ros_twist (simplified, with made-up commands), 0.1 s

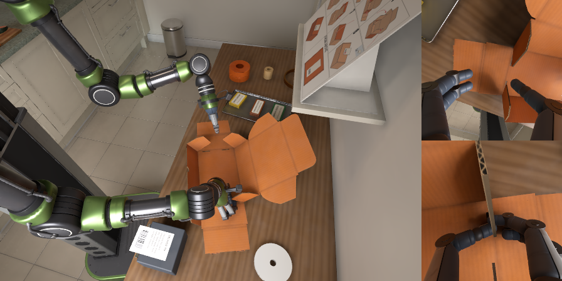R 565 -135 2, 45 -2 -89, -5 -100 0, 0, tips 0 -1 125, 12 2 129, -12 22 123. L 537 163 97, 14 -8 -99, 7 -99 10, 63, tips 0 41 140, 12 -39 141, -12 -40 141. Base. Camera 489 -457 812, 2 60 -80, 99 -9 -4

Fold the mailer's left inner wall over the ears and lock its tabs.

right_twist: {linear: {x: 0.021, y: -0.019, z: 0.057}, angular: {x: -0.10, y: 0.01, z: 0.01}}
right_gripper: {position: 0.000}
right_thumb: {thumb_x: 0.000, thumb_y: -0.026, thumb_z: 0.024}
right_index: {index_x: 0.000, index_y: 0.029, index_z: 0.027}
right_middle: {middle_x: 0.000, middle_y: 0.028, middle_z: 0.012}
left_twist: {linear: {x: 0.000, y: 0.000, z: 0.000}, angular: {x: 0.00, y: 0.00, z: 0.00}}
left_gripper: {position: 0.064}
left_thumb: {thumb_x: 0.000, thumb_y: 0.000, thumb_z: 0.000}
left_index: {index_x: 0.000, index_y: 0.000, index_z: 0.000}
left_middle: {middle_x: 0.000, middle_y: 0.000, middle_z: 0.000}
cmd_vel: {linear: {x: 0.000, y: 0.000}, angular: {z: 0.00}}
